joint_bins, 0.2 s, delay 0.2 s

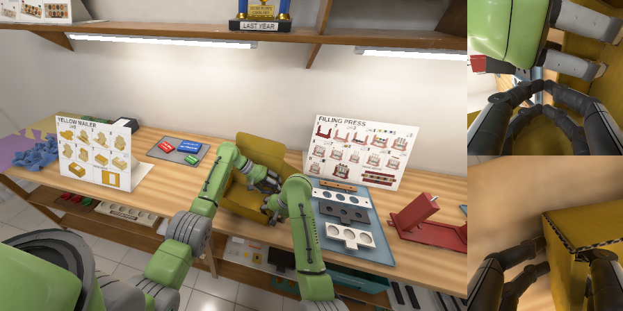R joints -17 -7 53 71 54 -129 -9, 524 -30 17, 19 19 -96, 24 94 23, 4, tips 18 -4 143, 18 16 143, -18 20 144, -18 0 143. L joints -3 12 58 31 93 -116 -42, 589 -33 97, -2 -81 -58, 2 58 -81, 0, tips 18 4 146, 18 -7 148, -18 -9 147, -18 3 146. Torso joints 646. Base. Camera 114 22 681, 72 19 -66, 26 -97 0

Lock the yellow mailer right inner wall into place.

128 128 128 128 128 128 128 0 128 128 128 128 128 128 128 128 128 128 128 128 128 128 128 128 128 128 128 0 128 124 124 128 133 122 128 133 122 128 123 122 128 128 128 128
